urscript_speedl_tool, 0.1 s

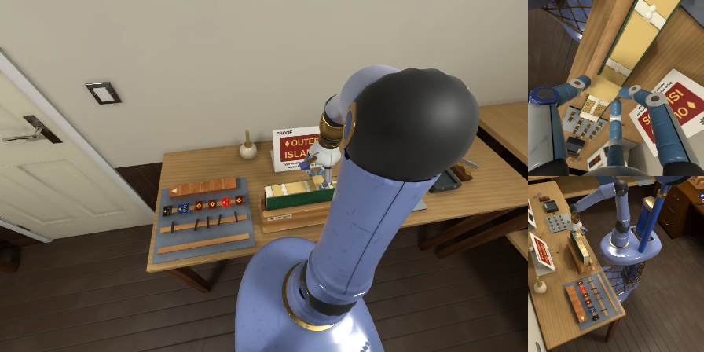R 177 552 408, 0 100 -1, -17 1 99, 34, tips 0 -49 147, 12 6 146, -12 7 146. Base. Head -10 54. Camera 1596, 0 81 59, 100 0 0

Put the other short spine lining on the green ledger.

speedl(in_tool([-0.124, 0.022, 0.002, 0.00, 0.00, 0.00]), a=5)
rq_move(199)
set_thumb([0.000, 0.000, 0.000])
set_index([0.000, 0.000, 0.000])
set_middle([0.000, 0.000, 0.000])
set_base([0.000, 0.000, 0.00])
set_head([0.00, 0.00])
